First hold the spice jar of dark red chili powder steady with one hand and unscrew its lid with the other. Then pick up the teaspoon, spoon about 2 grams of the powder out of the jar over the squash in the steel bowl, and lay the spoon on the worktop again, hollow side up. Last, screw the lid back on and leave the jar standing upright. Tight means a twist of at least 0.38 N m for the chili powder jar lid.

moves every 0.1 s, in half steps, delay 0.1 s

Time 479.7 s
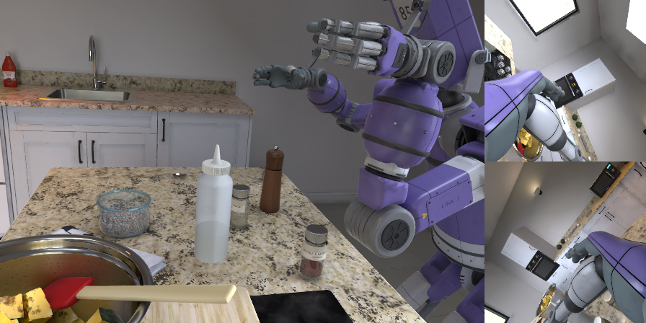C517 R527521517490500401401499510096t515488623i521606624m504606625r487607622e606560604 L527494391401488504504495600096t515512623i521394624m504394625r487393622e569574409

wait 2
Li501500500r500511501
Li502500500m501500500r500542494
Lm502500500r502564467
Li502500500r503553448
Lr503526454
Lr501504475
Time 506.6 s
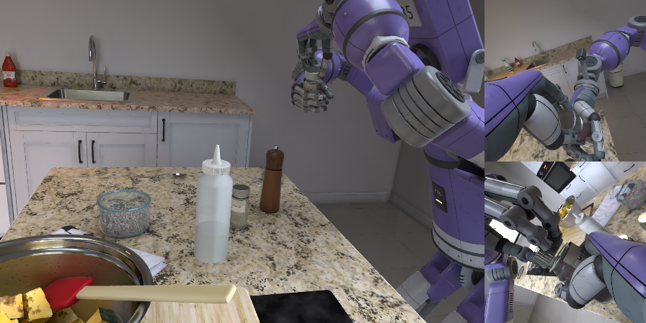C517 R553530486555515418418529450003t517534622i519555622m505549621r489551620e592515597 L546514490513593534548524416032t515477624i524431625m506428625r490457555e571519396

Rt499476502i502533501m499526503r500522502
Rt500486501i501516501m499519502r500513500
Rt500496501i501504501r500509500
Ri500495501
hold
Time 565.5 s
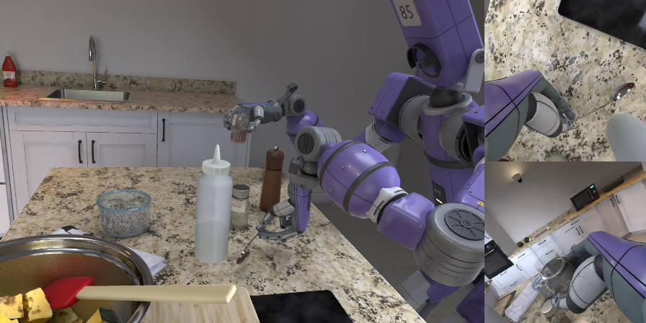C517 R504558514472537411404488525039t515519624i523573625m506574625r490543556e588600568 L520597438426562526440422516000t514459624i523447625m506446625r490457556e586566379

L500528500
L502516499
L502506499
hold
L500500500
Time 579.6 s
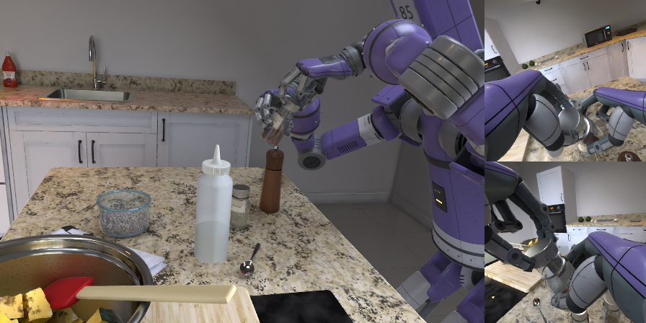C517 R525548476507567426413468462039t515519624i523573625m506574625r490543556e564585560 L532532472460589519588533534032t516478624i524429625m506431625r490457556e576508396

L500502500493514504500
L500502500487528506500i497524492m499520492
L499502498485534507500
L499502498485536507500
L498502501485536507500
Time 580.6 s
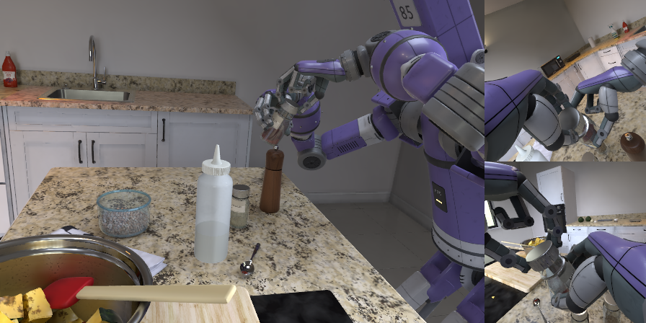C517 R525548476507567426413468462039t515519624i523573625m506574625r490543556e564585560 L532533472459589519587544477032t515478624i525429625m506431625r490457556e581516384

L498502501492520503500
L500500500
hold
hold
L500500500499504503500
L498502501496512506500
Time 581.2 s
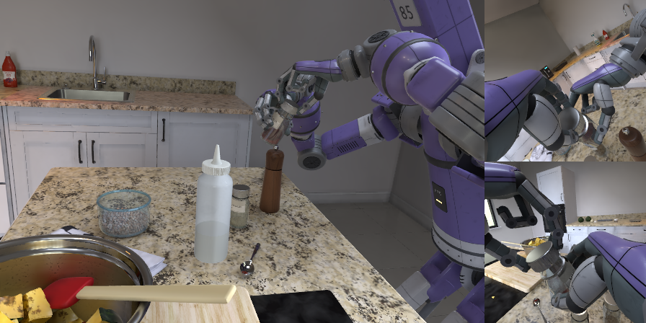C517 R525548476507567426413468462039t515519624i523573625m506574625r490543556e564585560 L532533472460590519582545465032t515478624i525429625m506431625r490457556e583518381

L498504501492516507500
L498504501491518505500
L498502501491520505500
L498502501493520504500
L498504501493520504500
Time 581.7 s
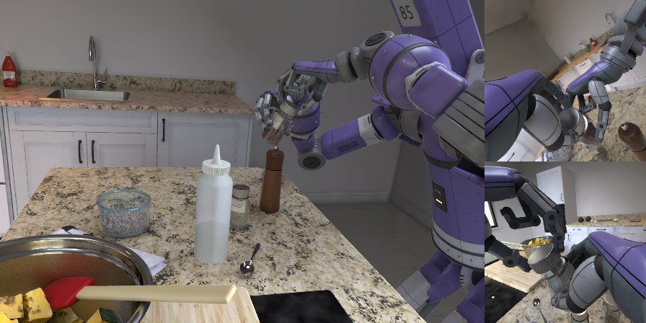C517 R525548476507567426413468462039t515519624i523573625m506574625r490543556e564585560 L531533473458589519574546451032t515478624i525429625m506431625r490457556e584521379

L498504501491518503500
L498504501491518503500
L498502501493518504500
L498504501493518504500
L498504501491520503500
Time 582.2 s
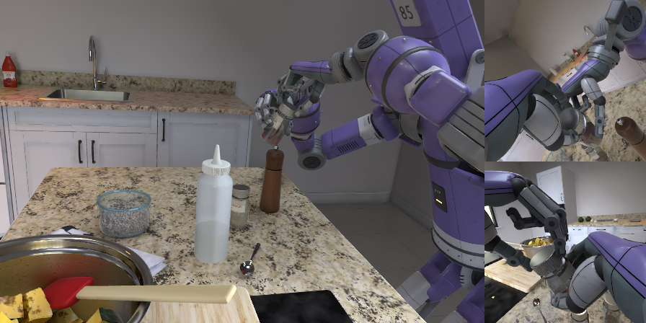C517 R525548476507567426413468462039t515519624i523573625m506574625r490543556e564585560 L531534473458589520562544435032t516478624i525429625m506431625r490457556e585523377

L498504501492516503500
hold
hold
hold
L498502501
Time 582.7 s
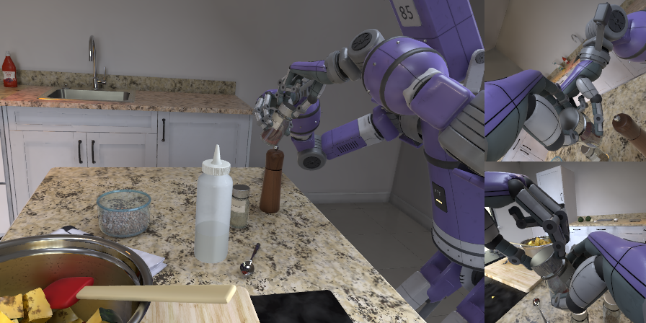C517 R525548476507567426413468462039t515519624i523573625m506574625r490543556e564585560 L531535473458589521554542427032t516478624i525429625m506431625r490457556e586524376

hold
L498502501491520503500
L498502501472554512500
L499502503462580519500
L499502503458590521500
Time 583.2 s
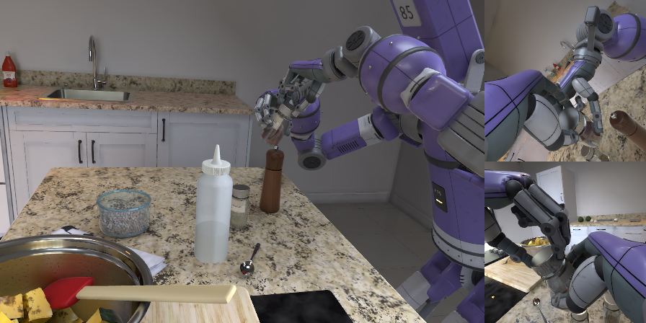C517 R525548476507567426413468462039t515519624i523573625m506574625r490543556e565585560 L531535473459589520539537415032t516478624i525429625m506431625r490457556e585524377

R501498502 L499504503456592521500
L499504503456596521500
L499504503456594521500
Rt504543484i498476492m500478492 L499504503456592521500
L501502502455594522500
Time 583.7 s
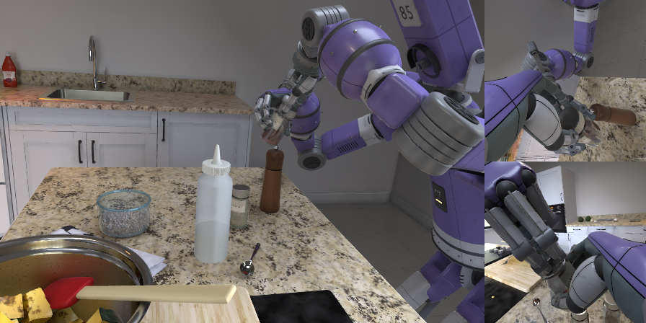C517 R525548476507567426413468462039t515519624i523573625m506574625r490543556e565585560 L531535473458588521457501410032t516478624i525429625m506431625r490457556e573527390

L501504502455592522500
L501504502455592522500
L500504500455592522500
L498504501463572517500
L498504501480534509500
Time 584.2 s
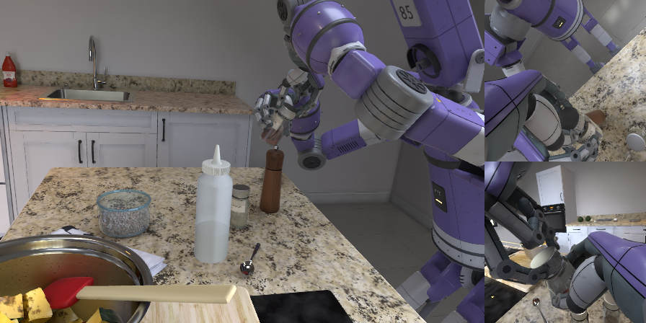C517 R525548476507567427413468462039t514519624i523573625m507574625r490543556e564585560 L531535474459588522410463479032t516478624i525429625m506431625r490457556e564519411

hold
hold
L497502499500500500500
hold
Rt506542484
L497500499t504458482i496525491e505488496
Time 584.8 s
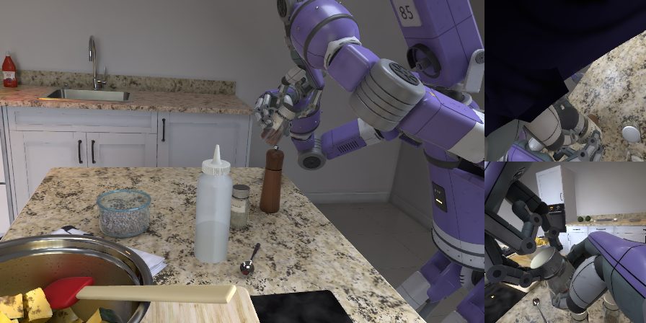C517 R525548476507567427413468462039t514519624i523573625m507574626r490543556e564585560 L531535474459589521409459497032t516478624i525429625m506431625r490457556e563518415

L499498498e505486496
L501496497e505488496
hold
L500498500
hold
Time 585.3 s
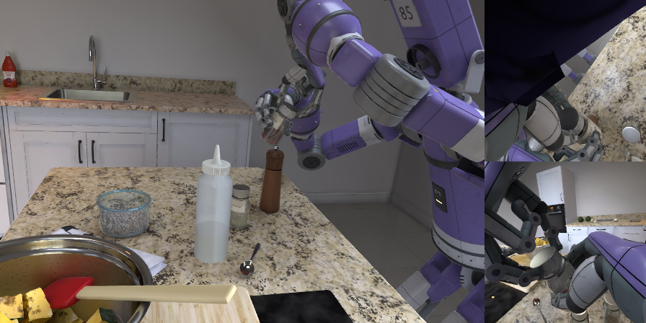C517 R525548476507567426413468462039t515519624i523573625m507574625r490543556e564585560 L532535474459589521409459497032t515478624i523429625m506431625r490457556e564515414

hold
L500496500
L501494497e505488496
Le505486496
hold
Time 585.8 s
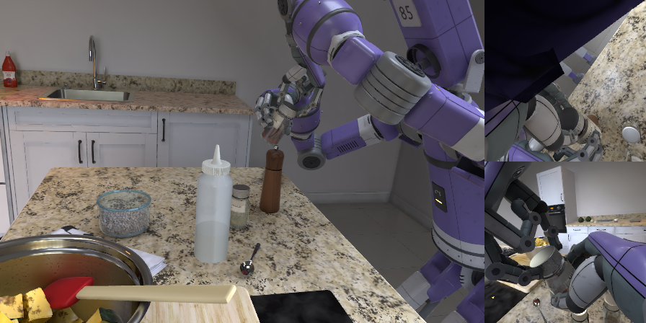C517 R525547476507567426414467462039t516519624i523573625m507574625r490543556e564585560 L532534473459589520409459496032t515478624i523429625m506431625r490457556e565515414

hold
hold
Rt503535489i498479494m498480495
Rt502526495i499493500m499488496r500498504
Rt500502502i499511503m499503500r500494525
Rt499482502i499524501m499520501r498517557
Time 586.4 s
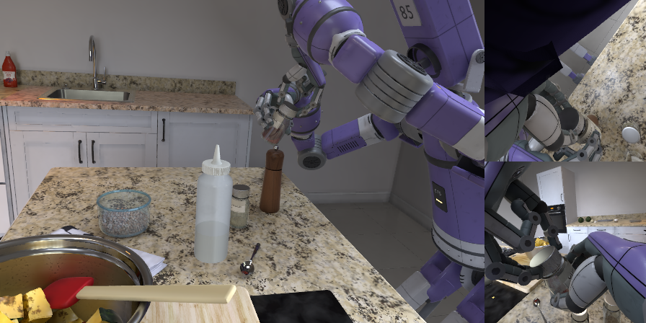C517 R526547476507567426414467462040t516519625i524574626m506574626r490541558e564585560 L532534473459589520409459496032t515478624i523429625m506431625r490457556e565514414

Rt499472499i500527499m499523500r496553562
Rt499474497i498519497m498522500r497568540
Rt500482496i498510497m499516498r497559510
Ri498506498m499510499r501528497 L501500502
Ri499503499r501508498
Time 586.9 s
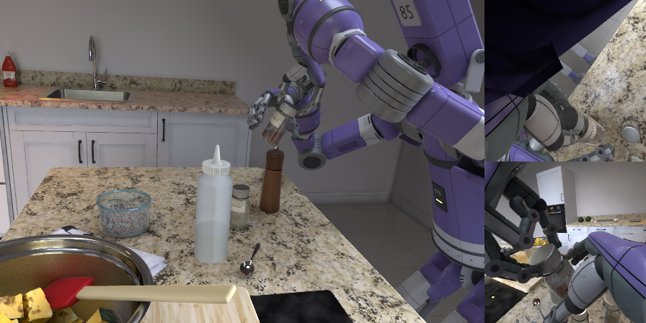C517 R525548476507567426413468462096t515490624i521603625m504603626r486605622e565585560 L532534473459589520409458496032t515478624i523430625m506431625r490457556e565514414

Ri500501500r501499500
Ri500501500
Ri500501500
Rt500507501i500494501m500498499r500497500
R501502496495498498500t500513502i500488502m500492500r500491500
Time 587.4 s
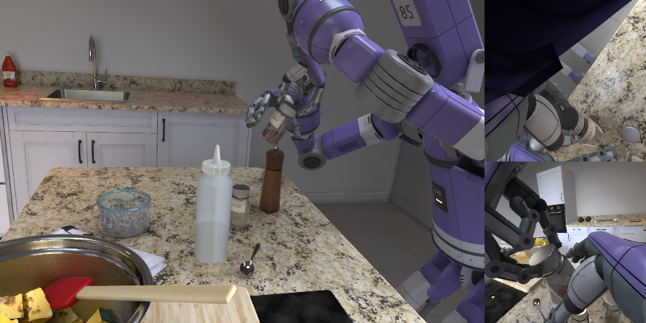C517 R525548476507567426413468462096t515487623i521606624m504606626r487608621e565585560 L532534473459589521409458496032t515478624i523430625m506431625r490457556e565514414

R502504493490496495500t500516501i500488501m500488500r500487500
R502504489485496493500t500514500i500488500m500487500r500487500
R502504489482496491500t500511500i500490500m500488500r500487500
R504506486480494492500t499505500i500491500m500488500r500489500
R504506486480494492500t500504500i500496500m500495500r500494500
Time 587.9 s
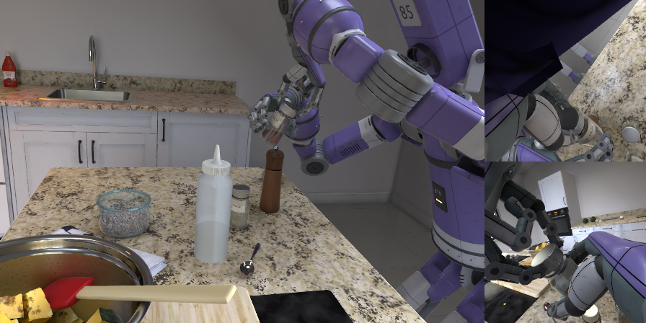C517 R526548473514557419413468462066t515508624i521587626m504590625r487589621e567589558 L532534473459589521409458496032t515478624i523430625m506431625r490457556e565514414

R504506486482494489500t500502500i500497500m500495500r500496500
R503506484482494489500t500507500i500499500m500501500
R503506484480494492500t500501500m500498500r500499500
R504506486480494492500t500504500i500498500e521530474
R504506486480494490500t500497500i500500499
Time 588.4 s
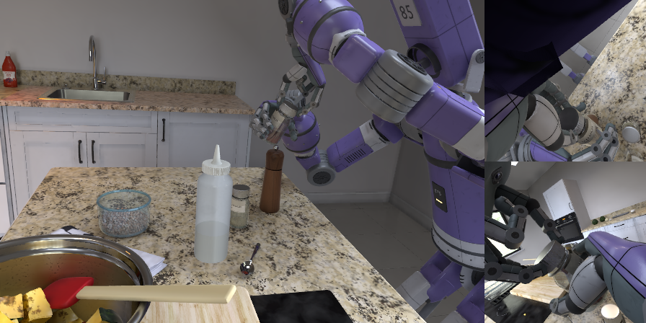C517 R528549469523541412413468463056t515513624i521583626m504585625r487584621e572596554 L532534473459589521409458496032t515478624i523430625m506431625r490457556e565514414

R503506484482494489500
R504506486485494493500i500501500
R503504490487496494500t500499500
R501502496492498496500
hold
